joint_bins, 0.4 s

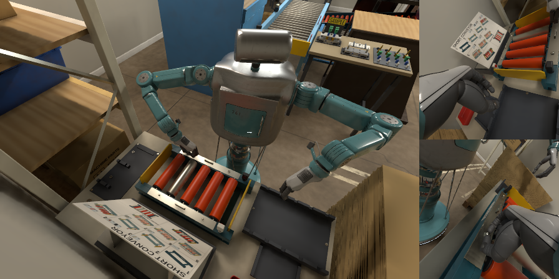R joints 42 78 -60 129 90 -47 -41, 323 -230 72, 1 1 -100, 18 98 1, 2, tips 18 34 107, 18 57 108, 7 44 72. L joints 102 68 -87 114 93 -58 2, 479 240 247, 0 -1 -100, -71 70 -1, 20, tips 15 -29 125, 21 -64 125, 4 -64 125. Torso joints 306. Base. Camera 897 58 941, -62 -20 -76, -31 95 1

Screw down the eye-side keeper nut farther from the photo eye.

128 128 128 128 128 128 128 16 126 122 129 129 136 130 128 128 128 128 128 128 128 128 128 128 53 128 128 128 128 128 128 128 128 128 128 128 128 128
